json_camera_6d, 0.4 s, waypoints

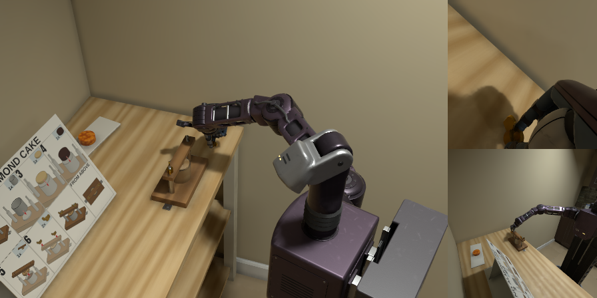R -37 -22 1737, 0 74 67, 33 -63 70, 5, tips 13 26 105, 13 52 105, 6 37 54, -8 34 49, -18 33 44. Base. Camera 2042, -1 -74 -67
{"arm": {"position": [-0.037, -0.022, 1.737], "rotation": [-0.945, -0.216, 0.246, 0.327, -0.634, 0.701], "gripper": 0.005, "thumb": [0.013, 0.026, 0.105], "index": [0.013, 0.052, 0.105], "middle": [0.006, 0.037, 0.054], "ring": [-0.008, 0.034, 0.049], "little": [-0.018, 0.033, 0.044]}, "base": [0.000, 0.000, 0.000]}

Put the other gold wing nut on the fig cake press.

{"arm": {"position": [-0.061, -0.078, 1.655], "rotation": [-0.972, -0.152, 0.182, 0.237, -0.651, 0.721], "gripper": 0.000, "thumb": [0.014, 0.039, 0.100], "index": [0.015, 0.040, 0.102], "middle": [0.006, 0.038, 0.053], "ring": [-0.009, 0.035, 0.048], "little": [-0.018, 0.034, 0.044]}, "base": [0.000, 0.000, -0.001]}
